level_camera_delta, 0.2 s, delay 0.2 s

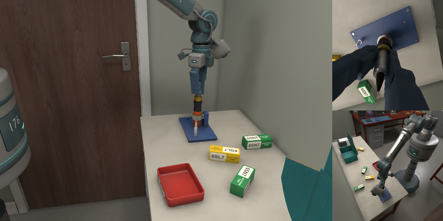R 122 315 852, 0 100 -1, 51 0 86, 16. Camera 478, 0 42 91, 100 1 0

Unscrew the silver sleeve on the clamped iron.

R492499500500390501484
